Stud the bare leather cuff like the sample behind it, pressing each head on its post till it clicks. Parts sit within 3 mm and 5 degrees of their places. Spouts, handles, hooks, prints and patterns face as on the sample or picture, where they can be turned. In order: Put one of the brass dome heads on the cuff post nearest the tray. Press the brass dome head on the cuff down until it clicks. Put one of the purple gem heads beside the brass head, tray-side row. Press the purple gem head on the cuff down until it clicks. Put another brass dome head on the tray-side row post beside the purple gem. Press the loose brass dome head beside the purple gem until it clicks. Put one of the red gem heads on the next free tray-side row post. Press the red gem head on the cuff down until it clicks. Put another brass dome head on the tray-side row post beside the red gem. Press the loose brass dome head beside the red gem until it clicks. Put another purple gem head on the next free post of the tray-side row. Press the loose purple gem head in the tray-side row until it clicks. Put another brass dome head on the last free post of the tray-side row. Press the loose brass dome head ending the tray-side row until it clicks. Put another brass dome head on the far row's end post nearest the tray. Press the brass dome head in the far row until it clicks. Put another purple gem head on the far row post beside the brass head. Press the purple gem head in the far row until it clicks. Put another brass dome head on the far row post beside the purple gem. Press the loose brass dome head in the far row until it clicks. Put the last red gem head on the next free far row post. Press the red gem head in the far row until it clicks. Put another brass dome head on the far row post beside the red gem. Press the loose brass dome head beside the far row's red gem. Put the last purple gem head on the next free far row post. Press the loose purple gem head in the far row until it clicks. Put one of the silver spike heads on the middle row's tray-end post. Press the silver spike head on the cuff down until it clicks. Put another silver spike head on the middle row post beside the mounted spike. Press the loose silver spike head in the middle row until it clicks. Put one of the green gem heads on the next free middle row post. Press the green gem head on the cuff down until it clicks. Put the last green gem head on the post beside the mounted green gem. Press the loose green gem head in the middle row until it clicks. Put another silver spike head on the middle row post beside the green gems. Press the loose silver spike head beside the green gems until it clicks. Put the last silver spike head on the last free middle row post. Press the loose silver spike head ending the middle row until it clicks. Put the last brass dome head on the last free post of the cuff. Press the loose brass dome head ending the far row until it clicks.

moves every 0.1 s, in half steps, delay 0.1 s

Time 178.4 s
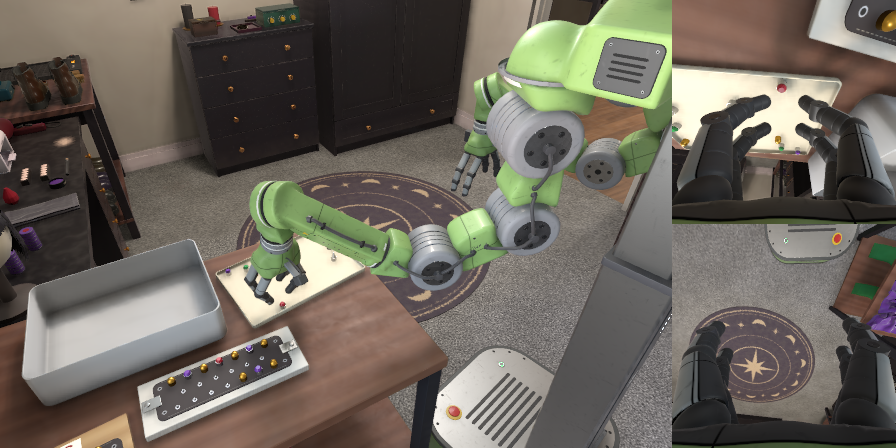C536 R591661519500600500424500435126t518426647i518574647m482574647r482426647e648626475 L460663419484597520421500439030t519523647i518477646m482477646r482523646e539636409

hold
hold
hold
L502522500t500497500i500503500m500502500r500498500
L500542500t500491500i500508500m500508500r500492500
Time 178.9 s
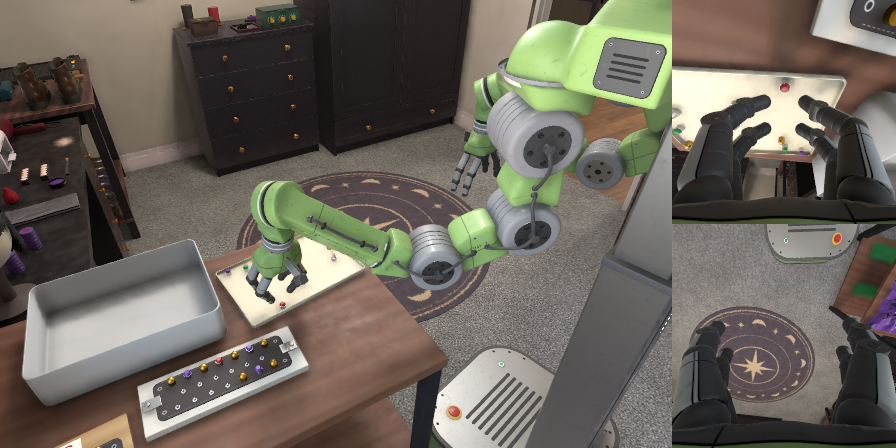C536 R591661519500600500424500435126t518426647i518574647m482574647r482426647e648626475 L460663420484597520420500440030t519523647i518477646m482477646r482523646e539636409

L500534498t500496500i500502500m500503500r500498500
L502516498t500495498i500507498m500507498r500493498
Lt500498500i500502500m500501500r500499500
Lt500496500i500504500m500503500r500497500
Li500503501m500502501r500498501
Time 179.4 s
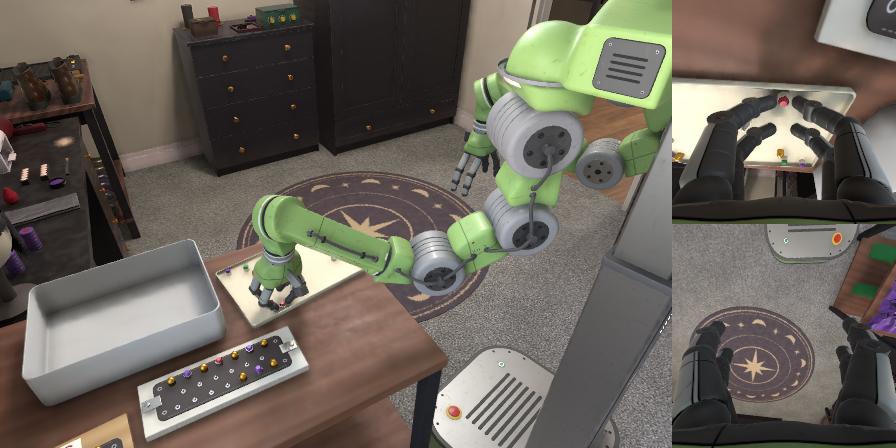C536 R591661519500600500424500435126t518426647i518574647m482574647r482426647e648626475 L460670420485597520420500440015t519515646i518484646m482483646r482516646e541640409

Lt500497501m500503501r500497501
Lt500499500m500504500r500497500
Lt500497499i500504499m500503499r500497499
Lt500495497i500508496m500506497r500494497
hold
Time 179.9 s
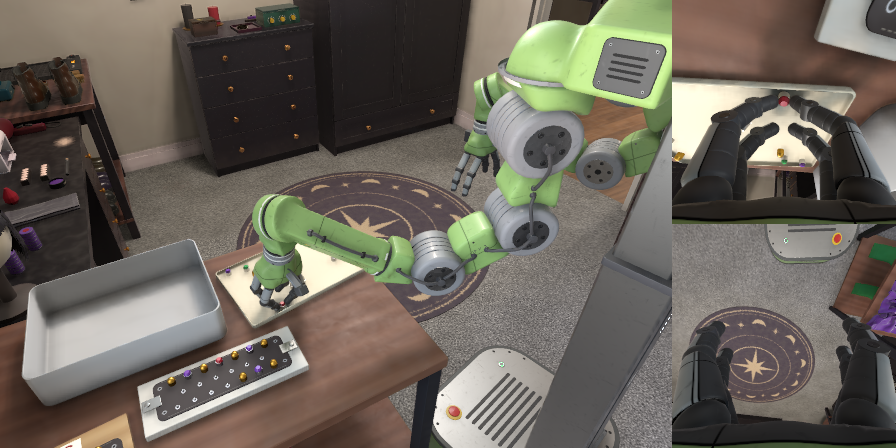C536 R591661519500600500424500435126t518426647i518574647m482574647r482426647e648626475 L460670420485597520420500440010t519513647i518486647m482487646r482513646e541640409

Lt500494498i500509497m500505498r500494498
Li500508498
hold
L502496500r500499500
L502488500
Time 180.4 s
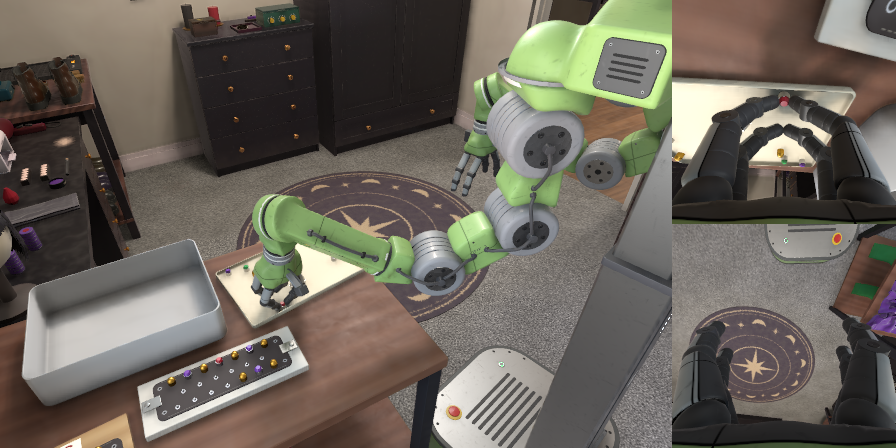C536 R591661519500600500424500435126t518426647i518574647m482574647r482426647e648626475 L460670420485597520420500440009t519512646i518487646m482492644r482507644e541640409

L502478498
L499460486500494500500
L491446473500486500500
L486460463500476500500
L484482459500468500500
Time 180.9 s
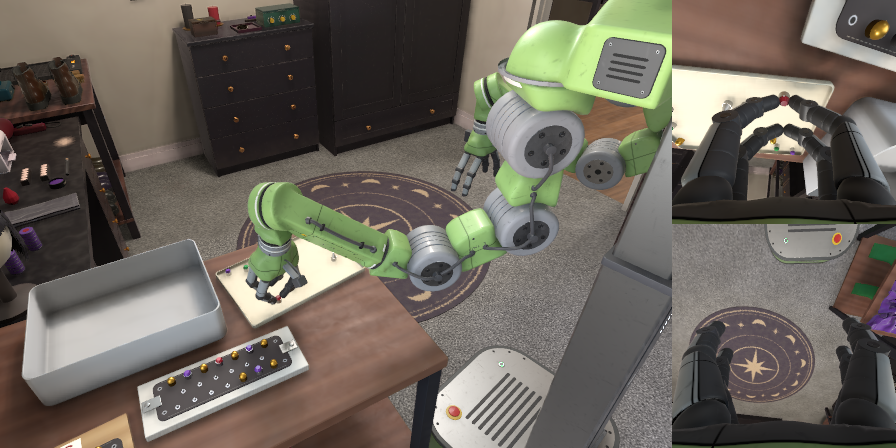C536 R591661519500600500424500435126t518426647i518574647m482574647r482426647e648626475 L459662417483597520423500436009t519512646i518487647m482492644r482507644e538636408

L482494456500466500500
L481496454500464500500
L481494454500464502500
L484492455498464502500
L484492455498464500500
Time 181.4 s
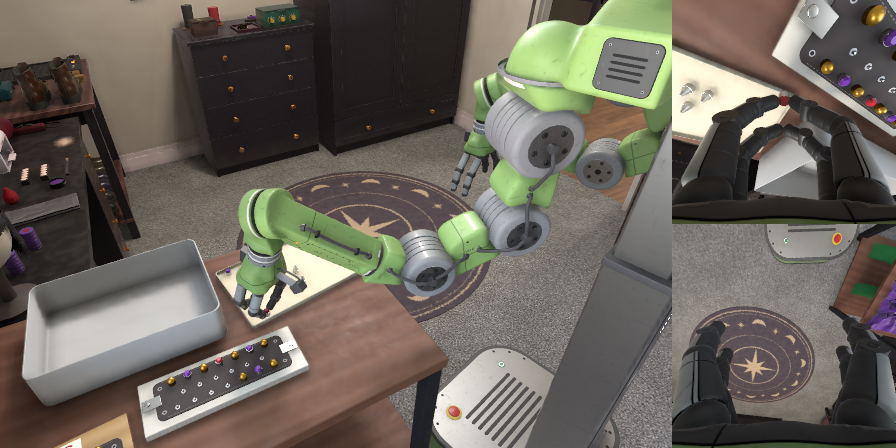C536 R591661519500600500424500435126t518426647i518574647m482574647r482426647e648626475 L453659403477597513451500413009t519512646i518487647m482492644r482507644e535636405

L484494455500466500500
L483496453500466500500
L483496453500464500500
L485496453498464502500
L486496455498466502500
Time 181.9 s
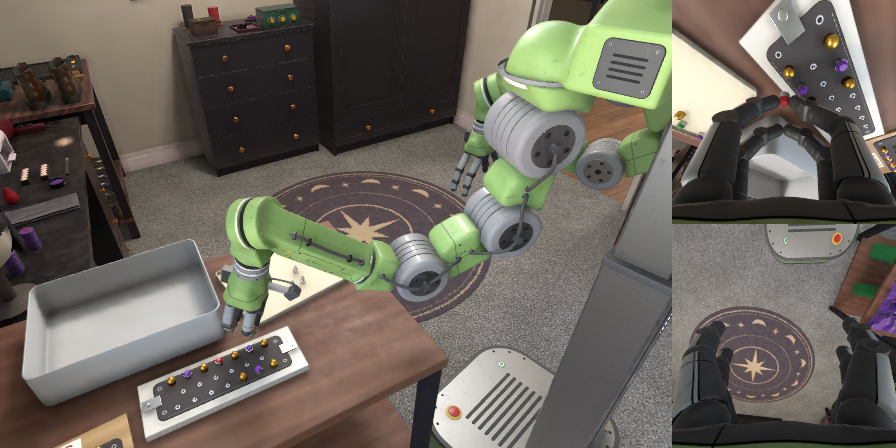C536 R591661519500600500424500435126t518426647i518574647m482574647r482426647e648626475 L448658390475597505483500402009t519512646i518487647m482492644r482507644e530635402

L486498455500466500500
L486498455500464500500
L486498455500464500500
L486496455500464502500
L487496453498466502500
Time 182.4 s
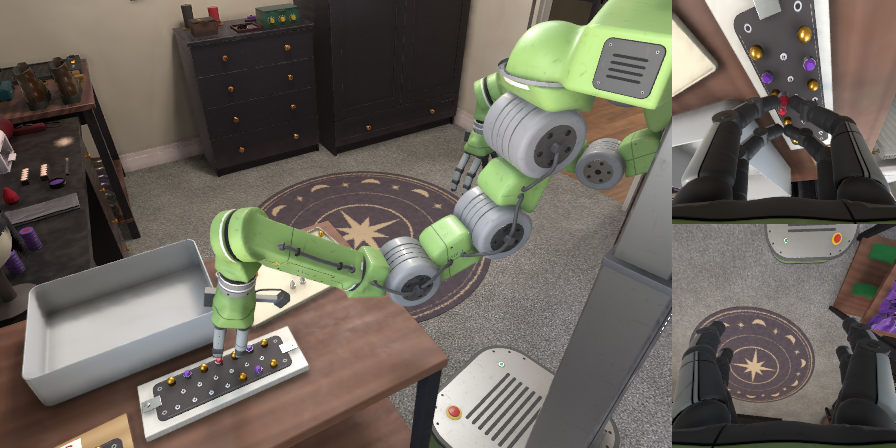C536 R591661519500600500424500435126t518426647i518574647m482574647r482426647e648626475 L444658378475597496516501401009t519512646i518487647m482492644r482507644e526634398

L488498455498466500500
L488504455500466500500
L488510457500470500500
L493506473498482502500
L499500492498494502500
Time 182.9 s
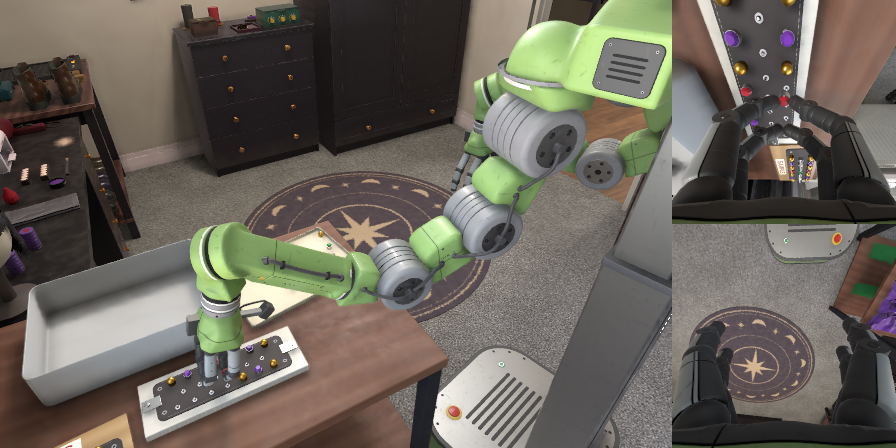C536 R591661519500600500424500435126t518426647i518574647m482574647r482426647e648626475 L440660365477597489544500410009t519512646i518487647m482492644r482507644e521632394

hold
hold
hold
hold
L502514500
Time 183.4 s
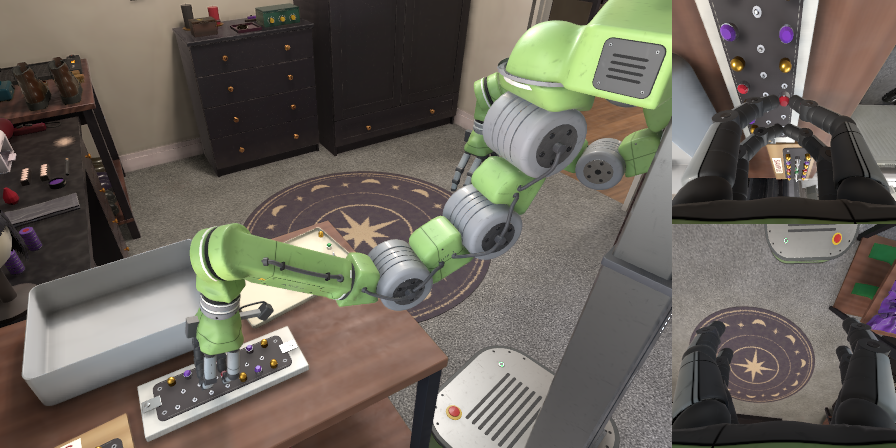C536 R591661519500600500424500435126t518426647i518574647m482574647r482426647e648626475 L440660365477597488545500411009t519512646i518487647m482492644r482507644e521632394

L502528500
L502526500
L502516500
hold
hold
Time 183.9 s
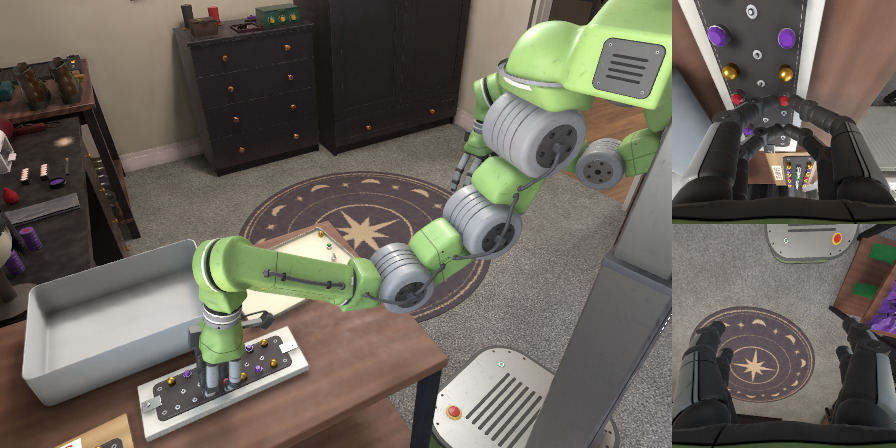C536 R591661519500600500424500435126t518426647i518574647m482574647r482426647e648626475 L440666365477597488545500411009t519512647i518488646m482492644r482507644e522634394

L502500500
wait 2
Lt500495498i500506498
L502498500t500498499i500502499
Lt500501500i500499500m500499500r500501500
L504496500t500501500i500499500m500498500r500502500
L504488502t500502500i500498500m500497500r500503500
L504480502t500503500i500498500m500497500r500503500
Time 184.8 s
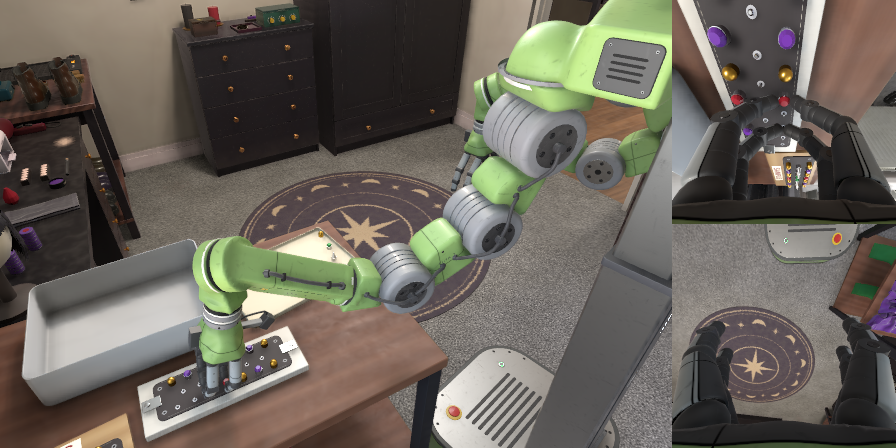C536 R591661519500600500424500435126t518426647i518574647m482574647r482426647e648626475 L440666365477597488545500411011t519514647i518486647m482491644r482508644e522634394

L504482502i500498500m500499500
Li500498500m500497502r500504502
Lm500496502r500505502
Lm500495502r500505502
Lt500497500i500503500m500499501r500500501
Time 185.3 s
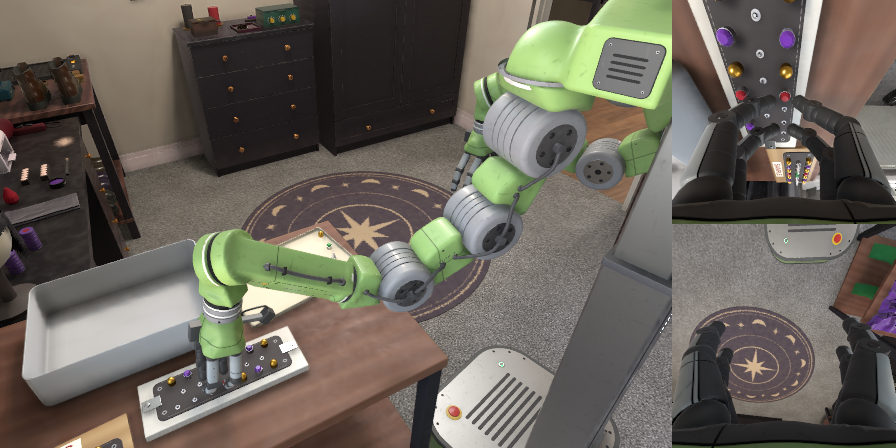C536 R591661519500600500424500435126t518426647i518574647m482574647r482426647e648626475 L440663365477597488545500411017t519516647i518484647m482487645r482512645e522634394

Lt500495500i500505500m500503501r500497501
L502498500t500495500i500505500m500503501
Lt500495500i500505500m500504500r500496500
Lt500495500i500505500m500505500r500495500
Lt500495500i500505500m500505500r500495500
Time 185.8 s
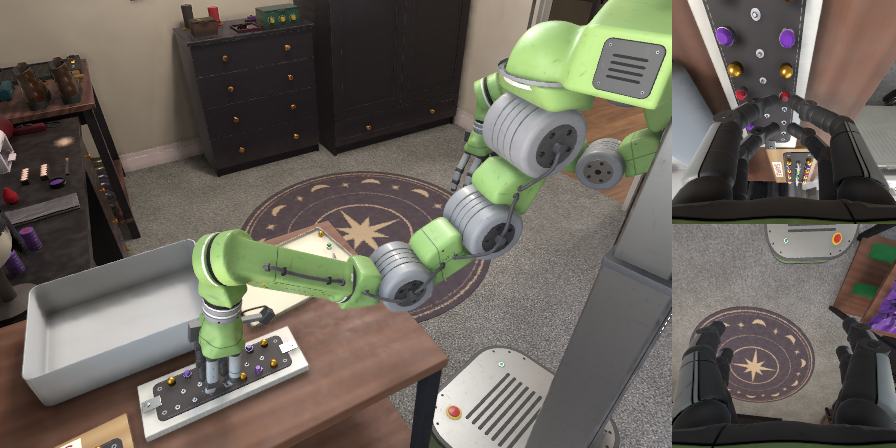C536 R591661519500600500424500435126t518426647i518574647m482574647r482426647e648626475 L440663365477597488545500411007t519511647i518488647m482488647r482511647e522634394

Lt500495500i500505500m500505500r500495500
Lt500498500i500503500m500503500r500498500
L502500500t500493497i500511496m500510496r500490496
L502514500t500492496i500512495m500511495r500488495
L502530500t500487493i500519490m500518490r500482490
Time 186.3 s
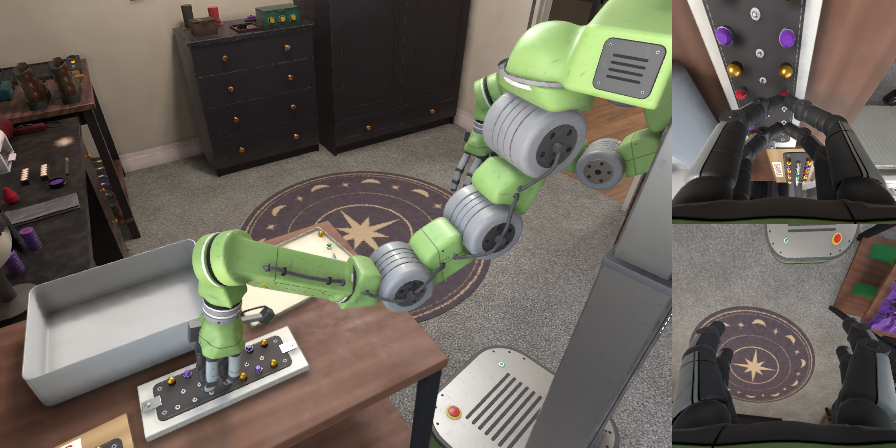C536 R591661519500600500424500435126t518426647i518574647m482574647r482426647e648626475 L440663365477597488545500411000t519506647i518493647m482493647r482506647e522634394

L504546500t500492497i500512495m500511495r500489495
L504558500t500493497i500509496m500508496r500492496
L502560500t500493498m500508497
L502560500
Li500512496
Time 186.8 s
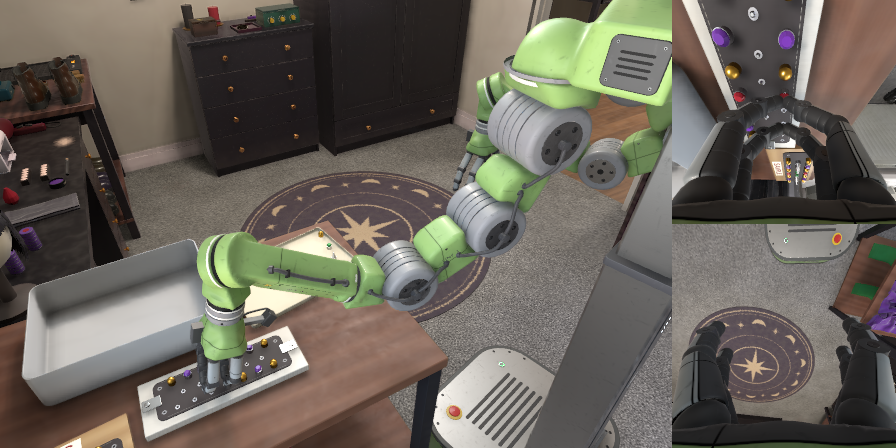C536 R592661519499600500424499435126t518426647i518574647m482574647r482426647e648626475 L440664365475596487545500411000t518504645i518491647m482494646r482506646e522634394

hold
L500552502t500496499
L500522502t501500500i500507498m500503498r500497498
L500490504t501508501i500498499m500494499r500506499
L505470514t501514502i500491500m500488500r500512500
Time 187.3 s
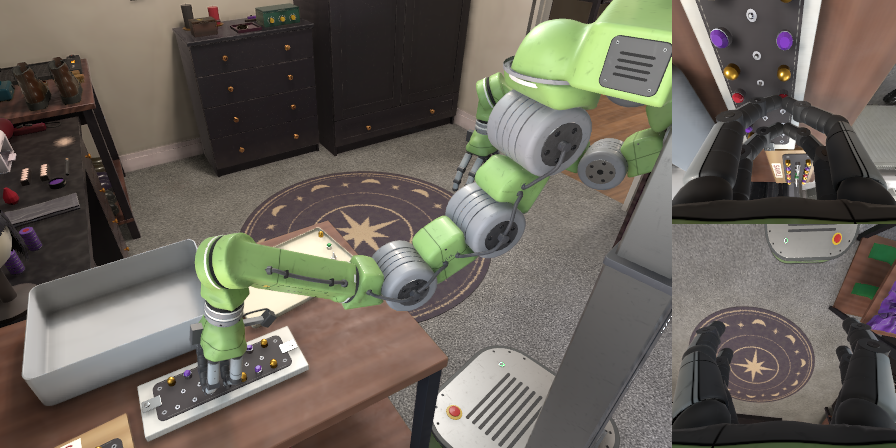C536 R592661519499600500424499435126t518426647i518574647m482574647r482426647e648626475 L440664365476596488545500411000t518504645i518491647m482494646r482506646e521634394

L515460529t500513502i500489501m500488501r500512501
L530470557t500508501r500509501
L540484581i500496500
L541496590
L537502593
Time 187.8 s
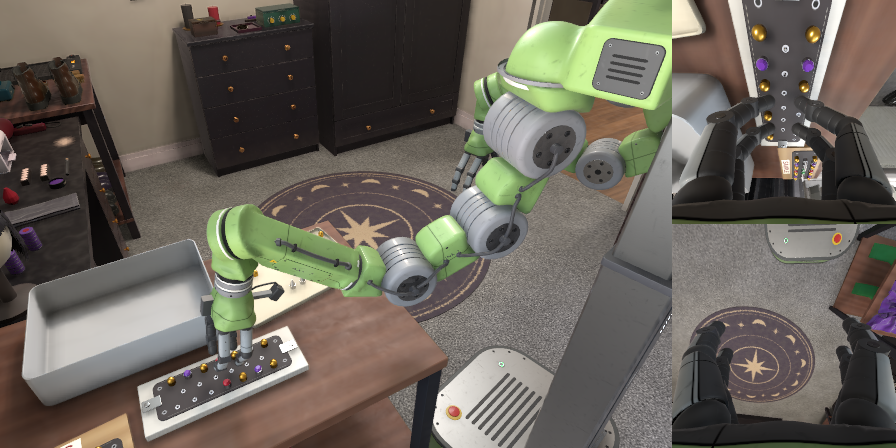C536 R591661519500600500424500435126t518426647i518574647m482574647r482426647e648626475 L445658377476596488545500411021t519519647i518482647m482482647r482518647e525635400

L535504593
L535504593
L535504595
L535502595
L535500593
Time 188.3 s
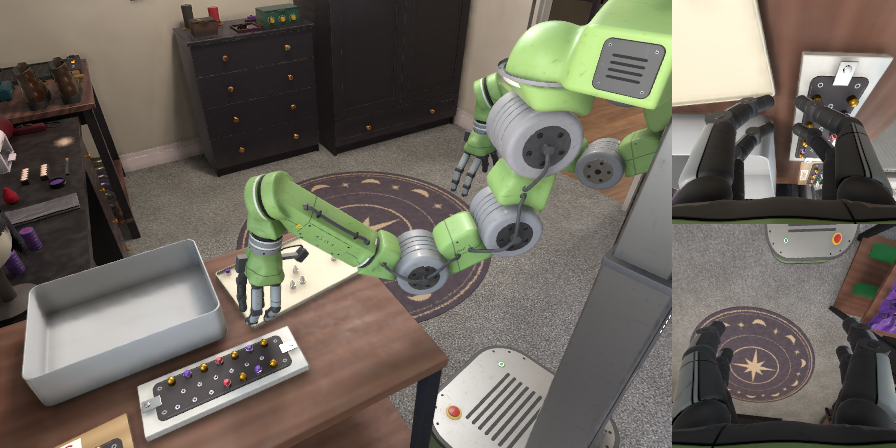C536 R591661519500600500424500435126t518426647i518574647m482574647r482426647e648626475 L453659400476596488545500411022t519519647i518481646m482481647r482519647e534639411

L535500593
L535502593
L535502591
L535502593
L533500593
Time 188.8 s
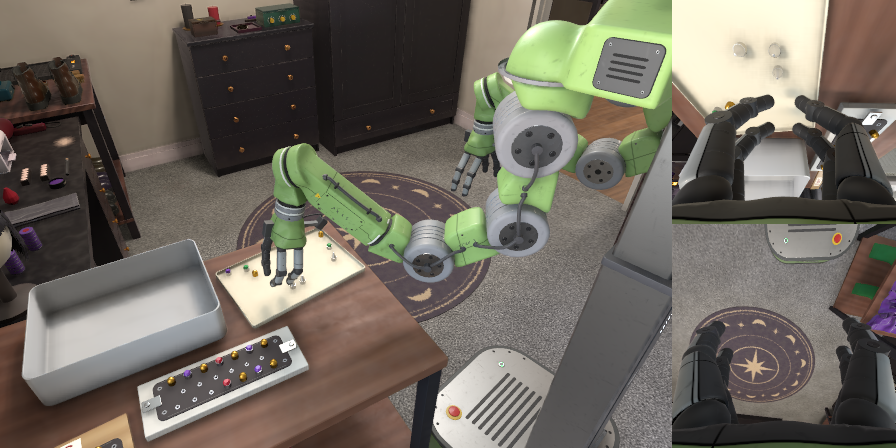C536 R591661519500600500424500435126t518426647i518574647m482574647r482426647e648626475 L462660429477596487545499411022t519519647i518481646m482481647r482519647e540640419

L535502591
L535502593
L535500593
L533500591
L533500591
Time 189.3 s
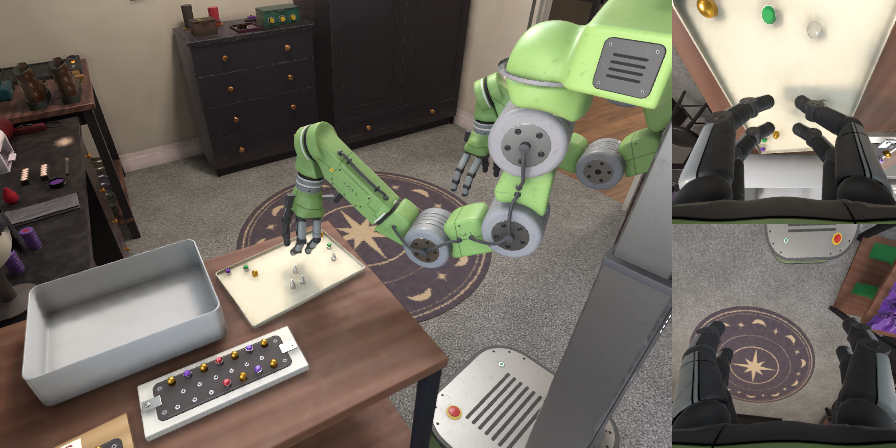C536 R591661519500600500424500435126t518426647i518574647m482574647r482426647e648626475 L471660455477596487545499411022t519519647i518481646m482481647r482519647e543639428

L533502589
L527508572
L519512548
L510508523
L505502506
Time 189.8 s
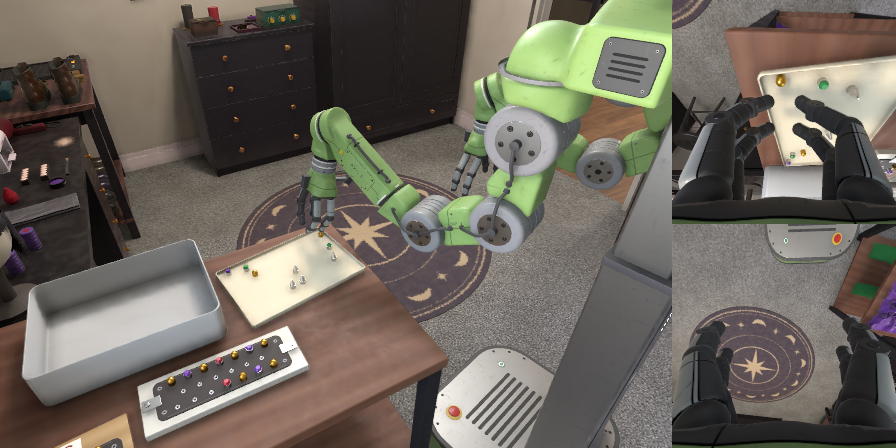C536 R591661519500600500424500435126t518426647i518574647m482574647r482426647e648626475 L477662475477596487546499411022t519519647i518481646m482481647r482519647e543637438

hold
hold
hold
L502512498t500498500i500502500m500502500r500498500
L504526498t500496499i500504499m500505499r500495499e503514494
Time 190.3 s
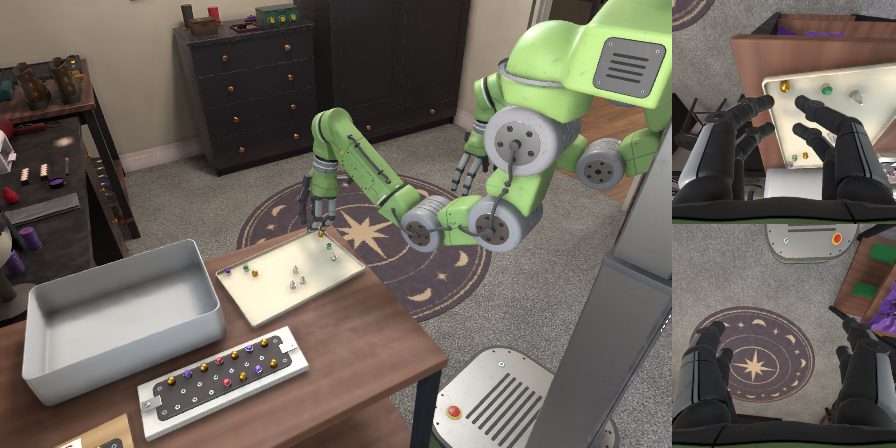C536 R591661519500600500424500435126t518426647i518574647m482574647r482426647e648626475 L478663477477597488545500411022t519519647i518481646m482481647r482519647e543638438

L504528498t500498500i500502500m500502500r500498500e507510493
L502522498e505508493
L502514498e504506496
L502508500e502502498
hold
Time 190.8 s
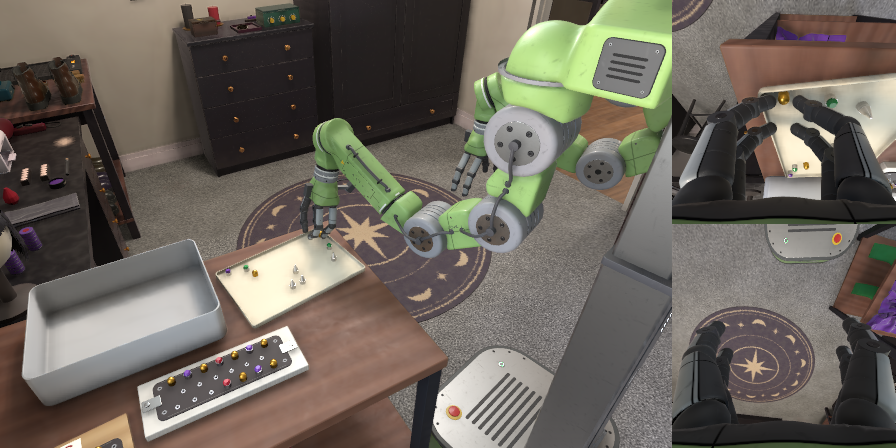C536 R591661519500600500424500435126t518426647i518574647m482574647r482426647e648626475 L478669476477597488545500411018t519517647i518483646m482484647r482516646e545640436

hold
hold
L500500498t500494500i500504500m500505500r500495500
hold
Lt500494500i500505500m500506500
L502498500t500499500i500499500m500506500r500495500
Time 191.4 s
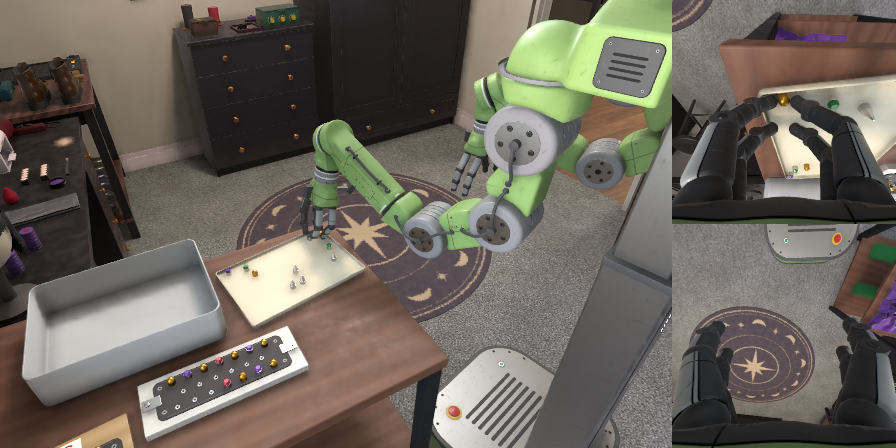C536 R591661519500600500424500435126t518426647i518574647m482574647r482426647e648626475 L478670476477597488545500411012t519513647i518485647m482487647r482513647e545640436

Li500500499m500506500r500495500
Lt500500499m500506499r500495500
Li500501500r500495500
Lt500496498i500503499m500503498r500497498
Lt500492497i500509497m500508496r500493496
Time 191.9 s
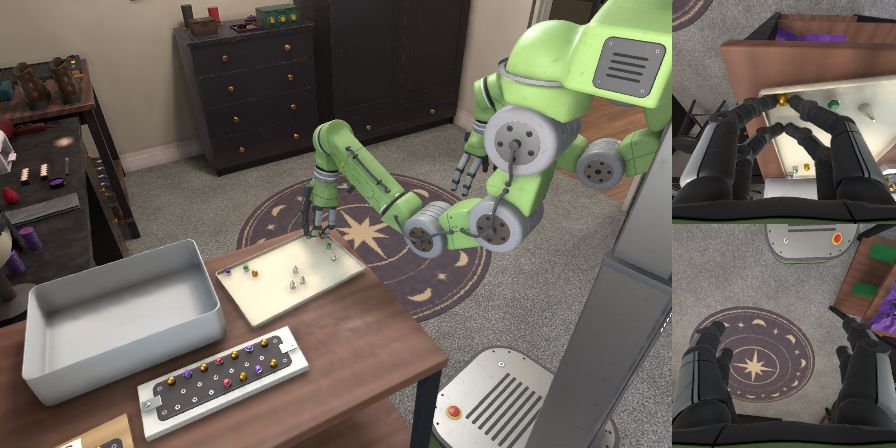C536 R591661519500600500424500435126t518426647i518574647m482574647r482426647e648626475 L478670477477597488545500411012t519513647i518485646m482494647r482508647e545640436

Lr500493496
L502494498t500494498
L502484498i500509497
L499468492
L494452480
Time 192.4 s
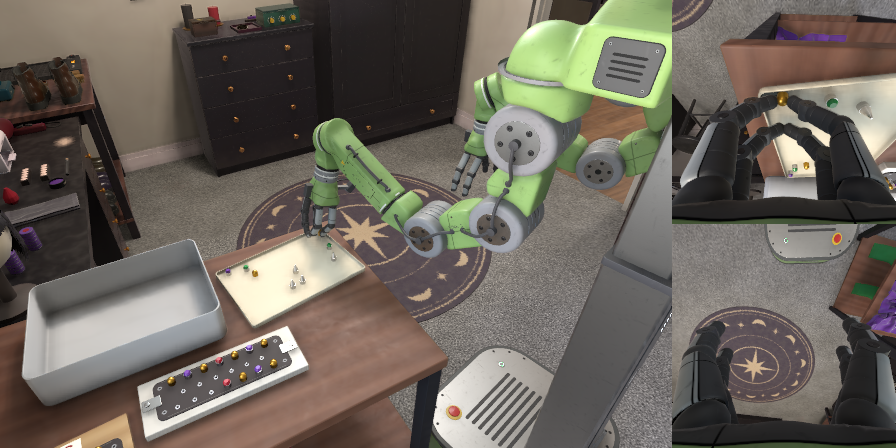C536 R591661519500600500424500435126t518426647i518574647m482574647r482426647e648626475 L478668476477597488545500411009t519510646i518485646m482494646r482507646e545640436

L486456455
L477476424
L469492405
L466496401
L466498401
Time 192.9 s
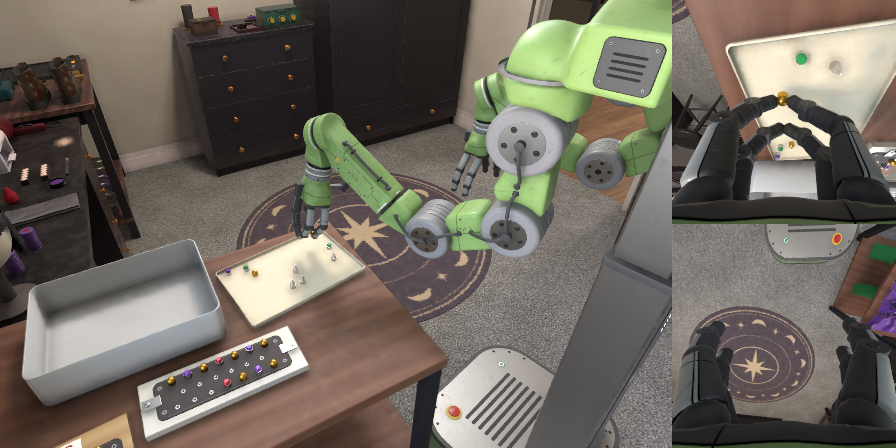C536 R591661519500600500424500435126t518426647i518574647m482574647r482426647e648626475 L474660464477597488545500411009t519510646i518486646m482494646r482507646e544636430

L466498401
L466496401
L468496401
L468496401
L468496401
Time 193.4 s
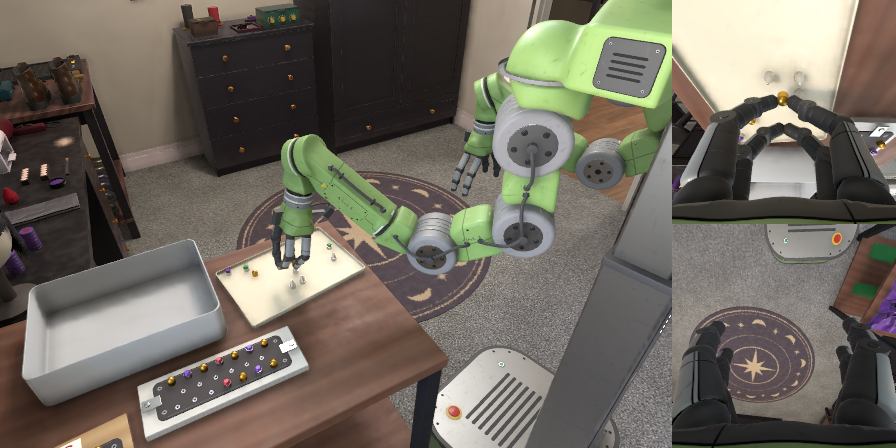C536 R591661519500600500424500435126t518426647i518574647m482574647r482426647e648626475 L464660434477597489545500411009t519510646i518486646m482494646r482507646e542638421

L466498401
L466496401
L468496401
L468494401
L466494403
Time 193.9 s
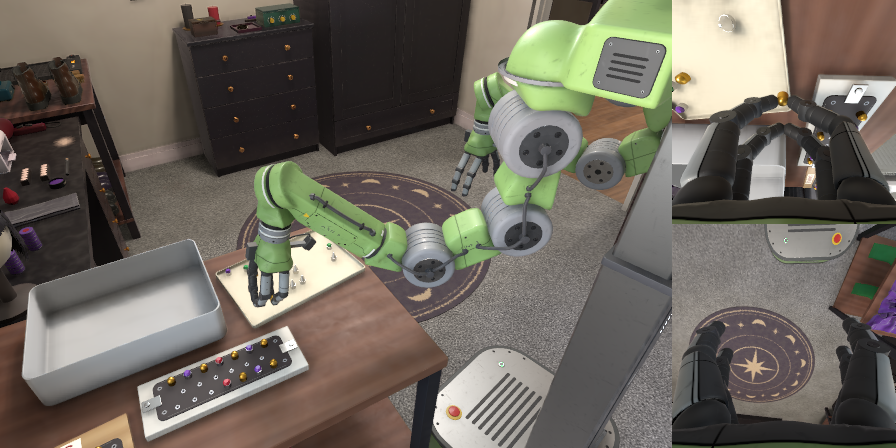C536 R591661519500600500424500435126t518426647i518574647m482574647r482426647e648626475 L455659406477597488545500411009t519510646i518486646m482494646r482507646e536637412

L465492405
L459494406
L453496408
L449498410
L447498413
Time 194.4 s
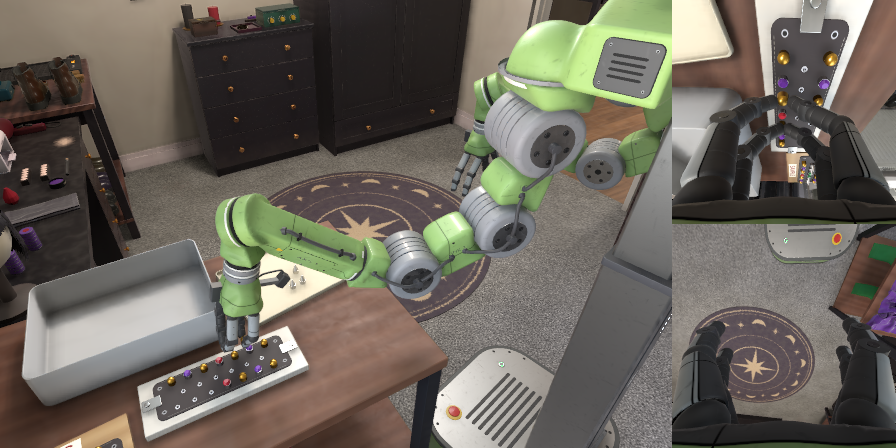C536 R591661519500600500424500435126t518426647i518574647m482574647r482426647e648626475 L446659382477597488545500411009t519510646i518486646m482494646r482507646e526633401

L452500424
L467504445
L483506468
L495502488
hold
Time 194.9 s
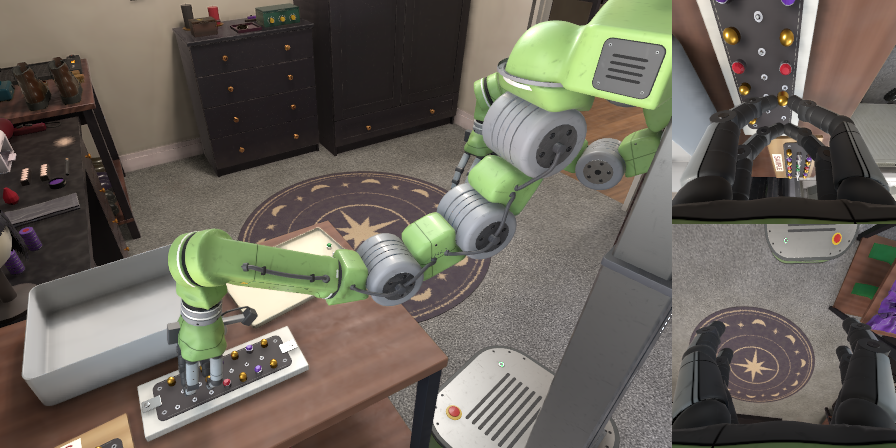C536 R591661519500600500424500435126t518426647i518574647m482574647r482426647e648626475 L433660362477597488545500411009t519510646i518486646m482494646r482507646e516627392

hold
L502498502
Le506470501
Le506470501
Le506470501
Le506470501
Le506470501
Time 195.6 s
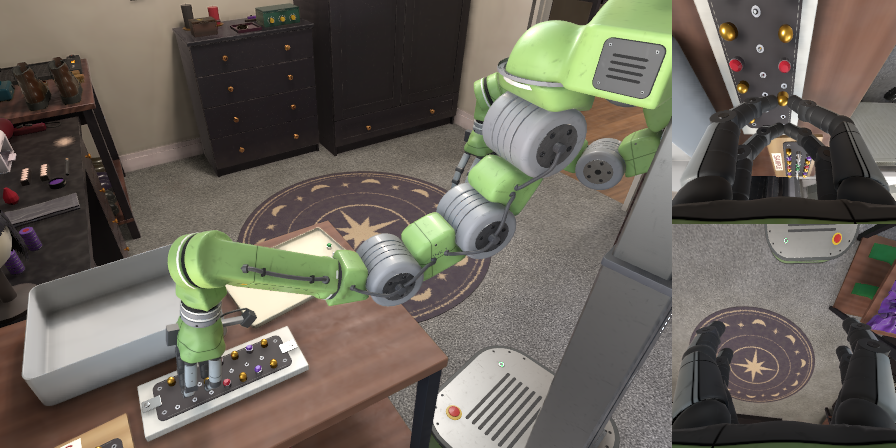C536 R591661519500600500424500435126t518426647i518574647m482574647r482426647e648626475 L433660362477597488545500411009t519510646i518486646m482494646r482507646e516627392

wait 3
L504512500
L504526500
L504526500
L504516500
L502506500
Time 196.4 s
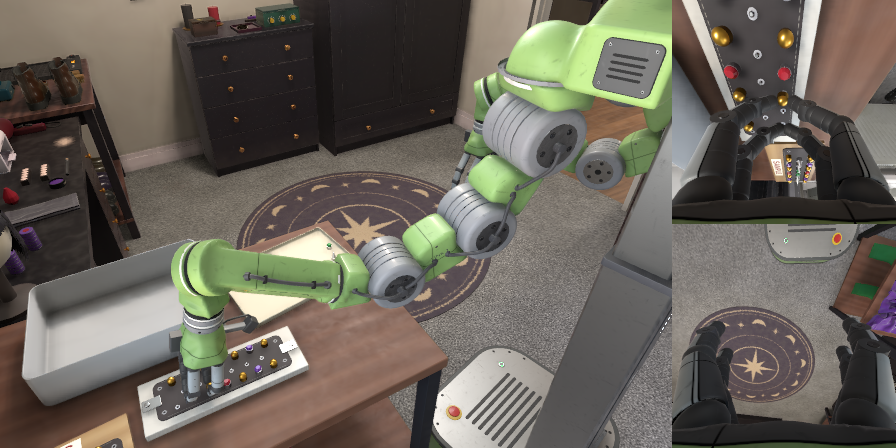C536 R591661519500600500424500435126t518426647i518574647m482574647r482426647e648626475 L433665362477597488545500411009t519510646i518486646m482494646r482507646e517629392

L502500500
hold
hold
hold
Lt500497499i500504499m500504499r500497499
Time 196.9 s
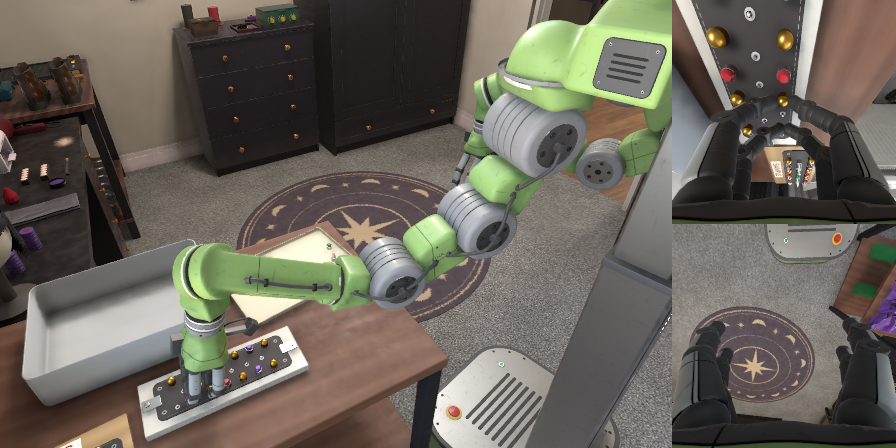C536 R591661519500600500424500435126t518426647i518574647m482574647r482426647e648626475 L433666362477597488545500411008t519511646i518486646m482494646r482507646e517629392

L502496500t500499500i500501500m500501500r500499500
Lt500501500i500499500m500499500r500501500
Lt500502500i500498500m500498500r500502500
L504490502t500502499i500498499m500498499r500502499
L504482504t500503500i500497500m500497500r500503500
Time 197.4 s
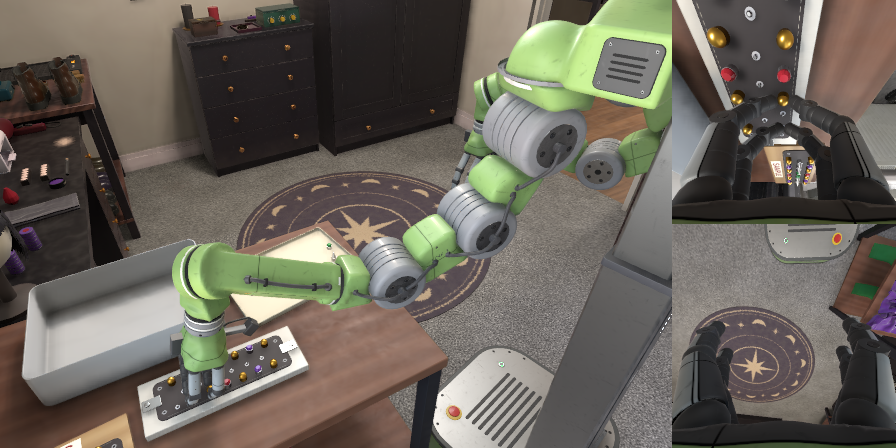C536 R591661519500600500424500435126t518426647i518574647m482574647r482426647e648626475 L433665362477597488545500411011t519512647i518485647m482493646r482508646e517629392

L502484504t500504500i500496500m500492500r500507500
Li500498500m500492500
Li500501500m500493500r500506500
Lr500503501
Lt500497500m500502501r500498501
